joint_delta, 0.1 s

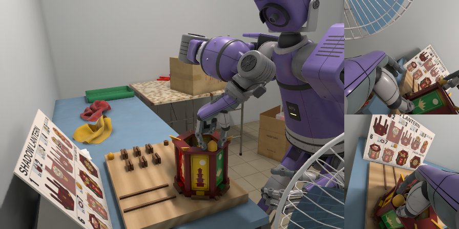R joints 128 -6 -95 95 -108 107 -50, 443 114 192, 0 0 -100, 85 -53 0, 15, tips 7 26 125, 23 68 126, 7 45 70, -10 43 61. L joints -22 13 26 135 100 -27 19, 340 229 113, 56 -82 -7, -81 -57 11, 70, tips 15 -4 124, 21 -89 126, 4 -89 125, -12 -90 122. Torso joints 421. Base. Camera 751 644 486, -33 -89 -32, -93 37 -5

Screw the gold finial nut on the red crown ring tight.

R500500500500500500500489t492509499i508492499m500500500r500500500 L500500500500500500500499t500500500i500501500m500500500r500500500
